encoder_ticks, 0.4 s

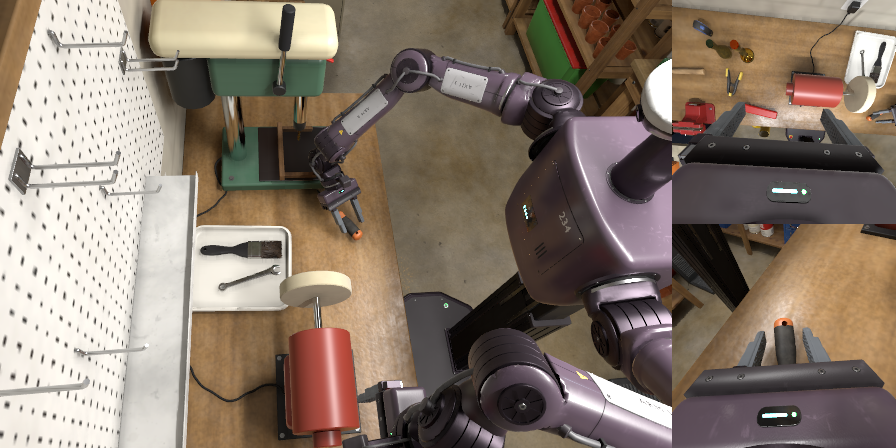R joints 76 40 -138 62 -28 62 -173, 407 -249 920, -39 65 -65, 86 52 0, 53. L joints 163 43 -147 93 -78 38 124, 514 345 1427, 26 0 -97, 0 -100 0, 110. Torso joints 931. Camera 639 366 2122, -14 -45 -88, -99 9 11
2912,2499,482,2756,1731,2750,79,53,3905,2532,379,3109,1159,2480,3457,110,931

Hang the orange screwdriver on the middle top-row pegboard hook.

2861,2466,488,2688,1758,2775,82,53,3905,2533,379,3110,1158,2480,3457,110,931
